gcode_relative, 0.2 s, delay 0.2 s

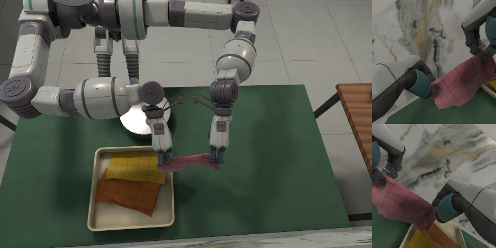R 768 323 1004, 40 4 -92, 91 8 40, 0, tips 22 51 152, 28 69 154, 6 64 152. L 764 505 1003, 42 -3 -91, -91 5 -42, 0, tips 23 -53 151, 28 -71 155, 6 -65 153. Base. Camera 1017 345 1850, -42 7 -90, 4 100 5

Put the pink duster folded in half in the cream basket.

T1 G91 G1 X3.9 Y-6.5 Z0.5
T2 G91 G1 X3.9 Y-6.5 Z0.5
